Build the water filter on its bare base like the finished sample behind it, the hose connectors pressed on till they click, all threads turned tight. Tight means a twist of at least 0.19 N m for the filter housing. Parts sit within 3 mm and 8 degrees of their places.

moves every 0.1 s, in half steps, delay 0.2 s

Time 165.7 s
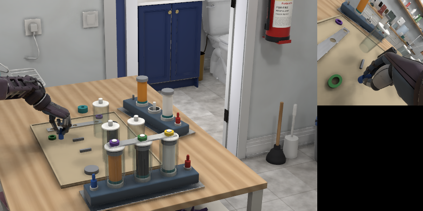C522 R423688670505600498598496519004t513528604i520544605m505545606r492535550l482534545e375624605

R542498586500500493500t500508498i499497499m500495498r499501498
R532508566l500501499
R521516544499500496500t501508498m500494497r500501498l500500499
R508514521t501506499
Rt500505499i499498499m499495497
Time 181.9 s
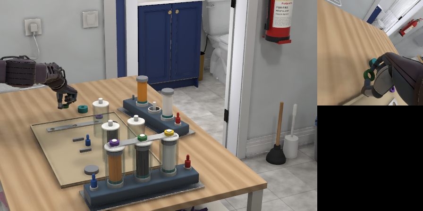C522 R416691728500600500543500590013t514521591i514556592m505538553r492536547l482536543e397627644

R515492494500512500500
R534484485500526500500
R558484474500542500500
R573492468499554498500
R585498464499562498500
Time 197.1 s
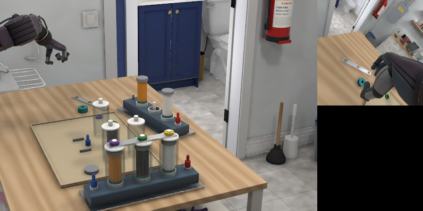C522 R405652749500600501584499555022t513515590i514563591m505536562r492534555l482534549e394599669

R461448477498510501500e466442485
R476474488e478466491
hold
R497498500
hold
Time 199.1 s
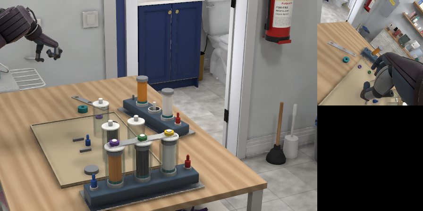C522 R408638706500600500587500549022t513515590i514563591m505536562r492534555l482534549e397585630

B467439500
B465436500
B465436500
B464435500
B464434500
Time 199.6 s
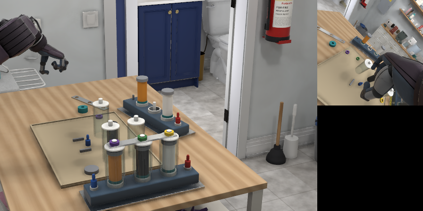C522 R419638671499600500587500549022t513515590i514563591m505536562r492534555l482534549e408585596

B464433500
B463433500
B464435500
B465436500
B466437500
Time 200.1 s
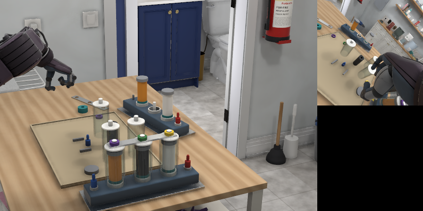C522 R431638633499600500587501549022t513515590i514563591m505536562r492534555l482534549e420585558

B467439500
B468442500
B469444500
B471448500
B474452500
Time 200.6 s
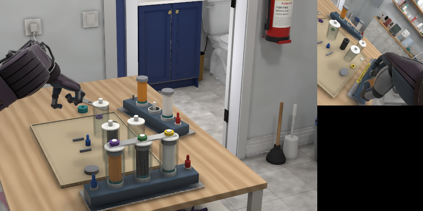C522 R442638598499600500587500549022t513515590i514563591m505536562r492534555l482534549e432585523

B476455501
B478460500
B480465500
R493500508499500498500 B483469500
B487475500
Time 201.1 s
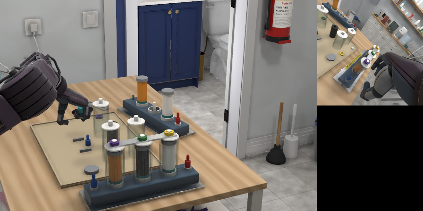C522 R451638571499600500587500549022t513515590i514563591m505536562r492534555l482534549e440585495

R498500504 B489480500
B492485499
B494490500
B498495500
B499497504
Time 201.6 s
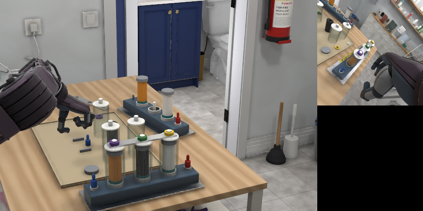C522 R453638559500600500587500549022t513515590i514563591m505536562r492534555l482534549e444585482

B499496509
B497492516
B495488523
B493483530
B492479537
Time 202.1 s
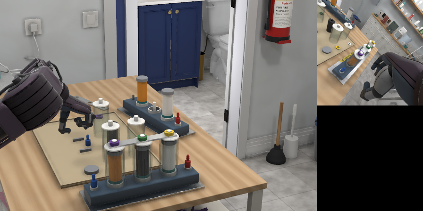C522 R453638560500600500586500551022t513515590i514563591m505536562r492534555l482534549e446585481

B491476542
B490473549
B489469554
B488466560
B487463565
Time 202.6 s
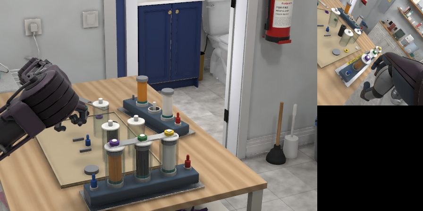C522 R448638565500600500577500564022t513515590i514563591m505536562r492534555l482534549e453585486

B487460570
B486459573
B485457576
B485455580
B485453583
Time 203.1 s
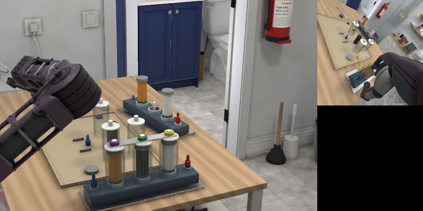C522 R439638571500600500558500581022t513515590i514563591m505536562r492534555l482534549e463585495

B485452585
B484451585
B484450587
B484451587
B484450587
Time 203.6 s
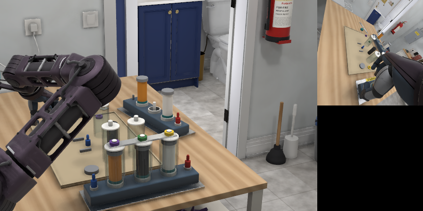C522 R426638576500600500531500595022t513515590i514563591m505536562r492534555l482534549e472585511

B484452585
B485453584
B485454582
B485454581
B486456576
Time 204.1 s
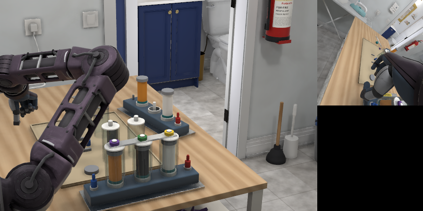C522 R411638576500600500500500600022t513515590i514563591m505536562r492534555l482534549e475585528

B486458573
B487461569
B487464565
B489467559
B489470554
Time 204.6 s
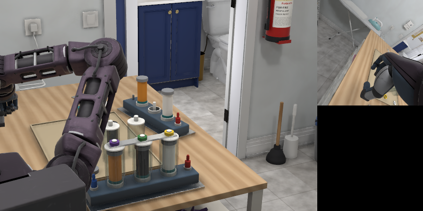C522 R400638573500600500473500596022t513515590i514563591m505536562r492534555l482534549e474585544

B490473548
B491477541
B493480536
B494484529
B495487523
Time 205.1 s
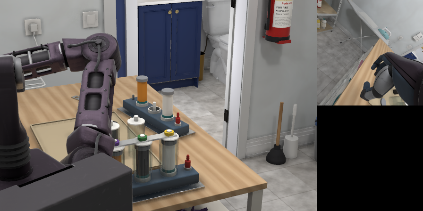C522 R392638569500600500456500590022t513515590i514563591m505536562r492534555l482534549e470585555

B497492515
B498496508
B499498502
B498495500
B496490500
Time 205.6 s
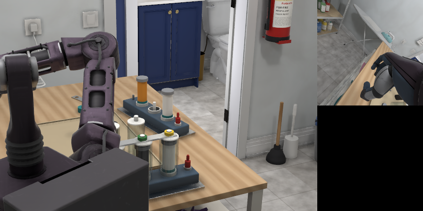C522 R391638568500600500451500587022t513515590i514563591m505536562r492534555l482534549e469585559

B494484500
B491479500
B489474500
B487469500
B486464500
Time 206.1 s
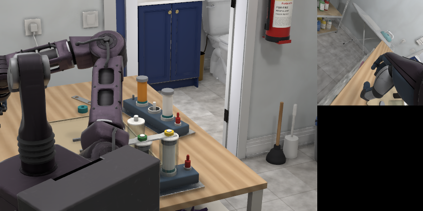C522 R397638571500600500451500587022t513515590i514563591m505536562r492534555l482534549e474585561

B484459500
B482455500
B480451500
B479448501
B477444501
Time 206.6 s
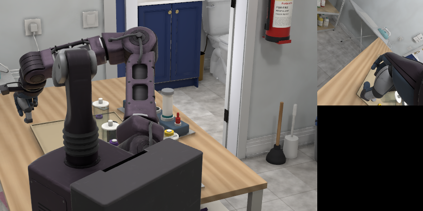C522 R418638579500600500451500587022t513515590i514563591m505536562r492534555l482534549e494585570

B476441500
B475439500
B474438500
B474435501
B473433500
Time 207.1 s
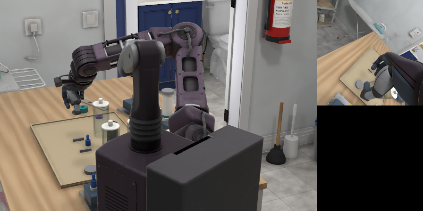C522 R448638594500600500450500587022t513515590i514563591m505536562r492534555l482534549e523585584

B472432500
B472433500
B473433500
B474434501
B473434501
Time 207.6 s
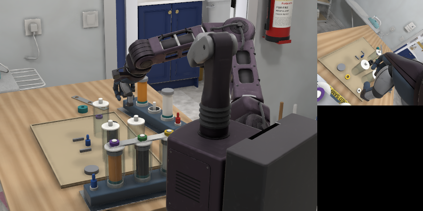C522 R483638610500600500450500587022t513515590i514563591m505536562r492534555l482534549e557585600

B473436500
B474437500
B475439500
B477442500
B478445500
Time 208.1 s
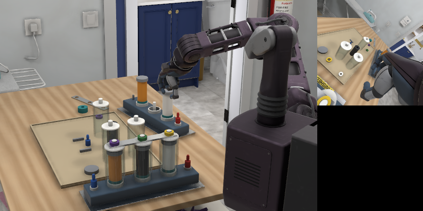C522 R516638625500600500450500587022t513515590i514563591m505536562r492534555l482534549e591585615

B479449500
B480452500
B482456500
B484461501
B486466501
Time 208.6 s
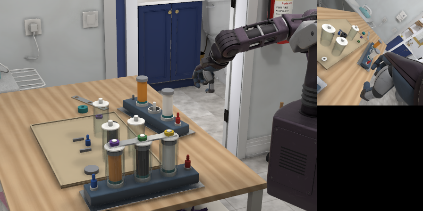C522 R543638637500600500450500587022t513515590i514563591m505536562r492534555l482534549e619585628

B488470500
B490474500
B492480500
B494486500
B496491500
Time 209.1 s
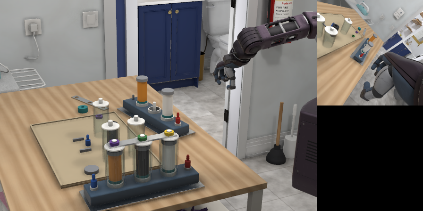C522 R559638645500600500450500587022t513515590i514563591m505536562r492534555l482534549e636585636

hold
B499497503
B499495509
B497491517
B495487524
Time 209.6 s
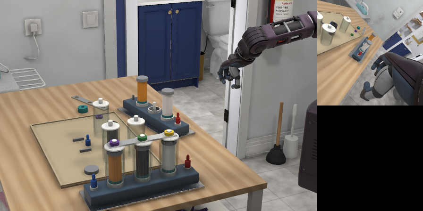C522 R561638646500600500450500586022t513515590i514563591m505536562r492534555l482534549e640585638

B493483531
B492479537
B491475544
B490472550
B489468556
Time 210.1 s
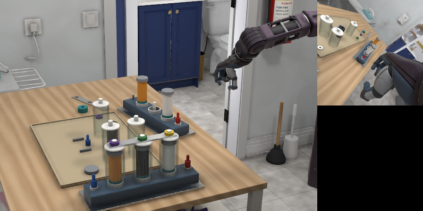C522 R558638643500600500441500581022t513515590i514563591m505536562r492534555l482534549e637585643

B488465561
B487462566
B487460570
B486458573
B486456578
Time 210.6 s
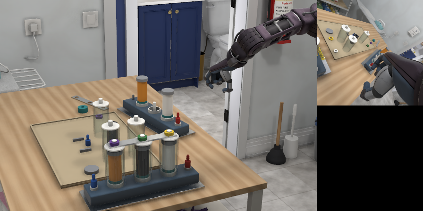C522 R552638635500600500425500566022t513515590i514563591m505536562r492534555l482534549e629585652

B485455581
B485453583
B485451585
B485450586
B484450587
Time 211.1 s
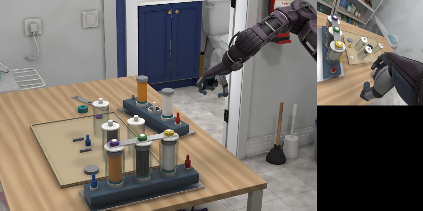C522 R546638623500600500409500541022t513515590i514563591m505536562r492534555l482534549e616585662

B484450588
B485451587
B485451585
B485453583
B485453583
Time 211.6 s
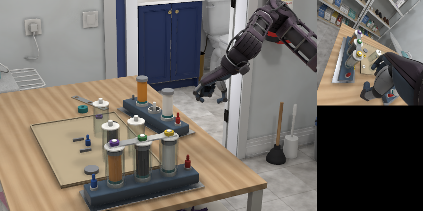C522 R544638609500600500401500510022t513515590i514563591m505536562r492534555l482534549e598585668

B485455579
B485457576
B487460572
B488462567
B488464563
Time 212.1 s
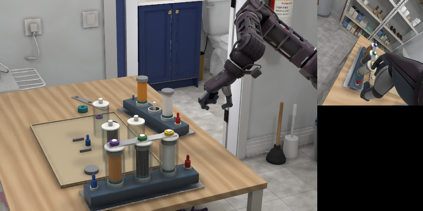C522 R546638597500600500402500481022t513515590i514563591m505536562r492534555l482534549e581585668

B488467557
B490471551
B491474546
B492478540
B493482533
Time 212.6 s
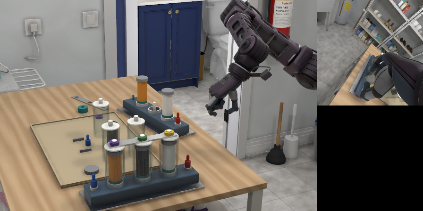C522 R550638588500600500408500460022t513515590i514563591m505536562r492534555l482534549e568585665

B494485527
B496489520
B497493513
B499497505
B498496501
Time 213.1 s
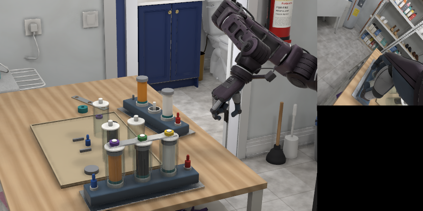C522 R552638583500600500413500451022t513515590i514563591m505536562r492534555l482534549e562585661

B497491500
B494484500
B492477500
B489470500
B487463500
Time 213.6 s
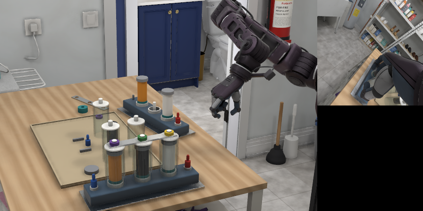C522 R551638587500600500413500451022t513515590i514563591m505536562r492534555l482534549e560585665

B484457500
B483452501
B481447501
B480443500
B479440500
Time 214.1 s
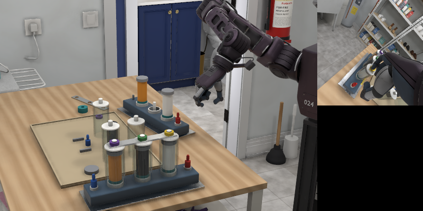C522 R540638609500600500413500451022t513515590i514563591m505536562r492534555l482534549e550585684

B478439501
B477437501
B477436500
B477435500
B477436501
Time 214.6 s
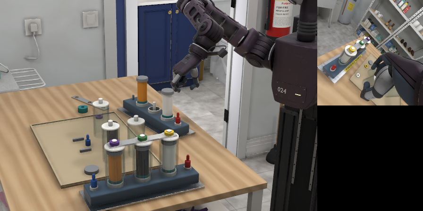C522 R525638638500600500413500451022t513515590i514563591m505536562r492534555l482534549e535585713

B478439501
B478440500
B480444500
B482448500
B483453501
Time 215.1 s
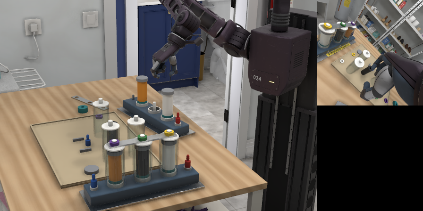C522 R509638669500600500413500450022t513515590i514563591m505536562r492534555l482534549e519585745

B485458501
B487464500
B489470500
B492478500
B495485500
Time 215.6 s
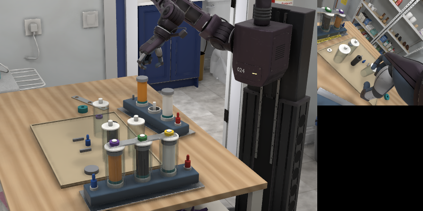C522 R498638691500600500413500450022t513515590i514563591m505536562r492534555l482534549e507585767

B497492500
hold
hold
hold
hold
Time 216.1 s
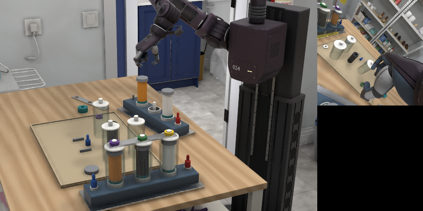C522 R496638696500600500413500450022t513515590i514563591m505536562r492534555l482534549e504585774

hold
Rt500499501i500501502m500500501
Rt501496507i500507509m499501510
Rt501487512i501516513m499512529
Rt502479512i503521510m499531539
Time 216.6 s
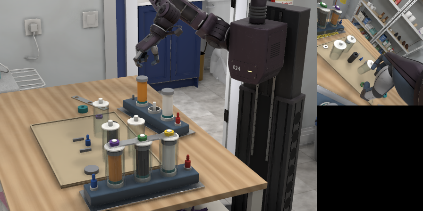C522 R495638696500600500413500450023t513515591i513564592m505536563r492534555l482534549e504585774

Rt500479506i506517504m501549532
Rt499487501i504507501m501541515
Rt498494499i504504500m501526503
Rm501511499
hold
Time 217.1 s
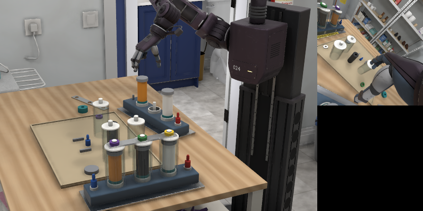C522 R496638696500600500413500450081t514491603i518588604m505583606r492534555l482534549e504585774

Rt500499500m500502500
hold
R500500493500498500500t500503501i500496501m500496500
R494500475500494500500m500496500
R487506455500488500500
R477518435500480500500
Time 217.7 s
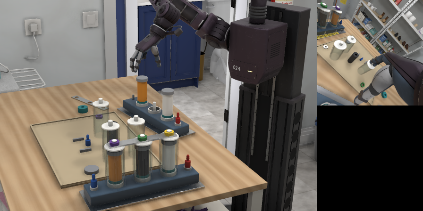C522 R495638695500600500414500450081t513491603i520587605m505588605r492534555l482534549e504585774

R469530421500476500500
R466538413498474501500e491530434
R465540409498474501500
R468540409498474501500
R467540412498474501500
